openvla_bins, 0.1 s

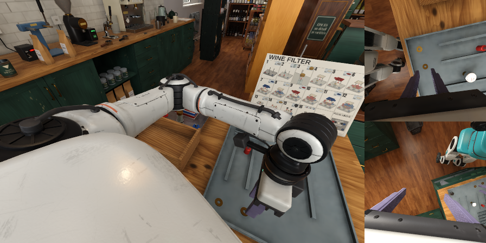R 482 232 -134, 0 75 66, -59 -54 61, 128. L 188 218 401, 1 75 66, 50 -57 65, 39. Base. Head 54 41. Camera 506, 0 -75 -66

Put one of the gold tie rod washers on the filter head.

128 128 128 128 128 128 255 127 136 135 128 127 129 77 128 128 128 128 128
